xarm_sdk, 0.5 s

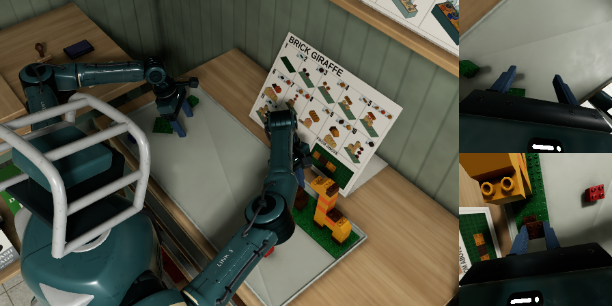R 559 5 90, 4 -34 -94, -99 -15 1, 30. L 441 387 78, 24 -24 -94, -71 -70 0, 75. Base. Camera -1 -532 1140, 35 54 -77, 83 -55 -1
right.set_servo_cartesian([559.2, 5.5, 90.2, 179.6, -19.9, -81.2])
right.set_gripper_position(235)
left.set_servo_cartesian([440.9, 387.0, 77.6, 179.8, -20.0, -45.1])
left.set_gripper_position(583)
base.move(0.0, 0.0, 0.0)

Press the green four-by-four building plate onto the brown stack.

right.set_servo_cartesian([572.1, -2.0, 74.8, 179.9, -19.5, -82.4])
right.set_gripper_position(2)
left.set_servo_cartesian([410.7, 471.3, 63.9, 180.3, -19.9, -39.2])
base.move(-0.1, -0.1, 0.0)
